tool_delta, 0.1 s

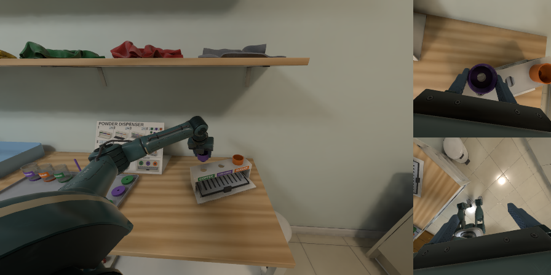R 422 55 75, 0 100 0, 83 0 -56, 110. L -18 386 578, 7 91 42, 99 -1 -15, 57. Base. Head 34 27. Camera 552, 0 45 89, 100 0 0

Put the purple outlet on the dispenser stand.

R500500500 L499551503500500500497 B500500500
